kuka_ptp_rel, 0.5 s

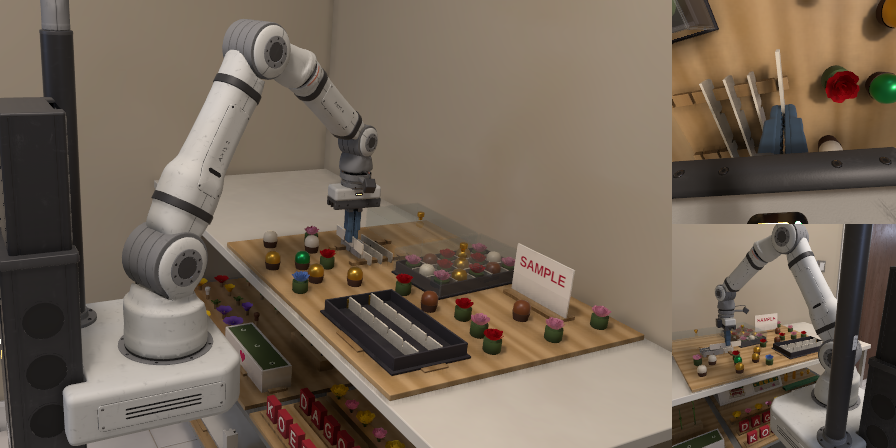R joints -22 25 103 0 51 -63, 541 195 855, 1 0 -100, -100 8 -1, 2. Torso joints 362. Base. Camera -265 -1177 1404, 46 83 -31, 88 -47 6

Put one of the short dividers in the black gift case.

PTP_REL {A1 10.46, A2 -7.14, A3 9.37, A4 -0.19, A5 -1.93, A6 10.10}
GRIP(0.0)
